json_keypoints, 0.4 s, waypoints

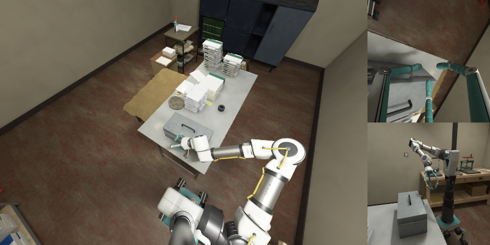R 322 264 268, -2 61 -79, 14 78 61, 42, tips 0 -25 200, 25 14 200, -25 15 200. Camera 52 31 1141, 45 26 -85, 50 -87 0
{"arm": {"points": [324.4, 190.0, 362.7, 317.7, 239.5, 249.2, 326.5, 288.1, 286.9], "thumb": [0.0, -25.1, 199.9], "index": [24.5, 14.1, 199.8], "middle": [-24.9, 14.7, 199.9]}}

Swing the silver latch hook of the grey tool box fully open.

{"arm": {"points": [329.3, 165.9, 301.5, 333.0, 238.2, 203.5, 348.4, 264.5, 232.6], "thumb": [0.0, -17.5, 198.9], "index": [16.0, 9.2, 198.9], "middle": [-16.5, 9.4, 198.9]}}
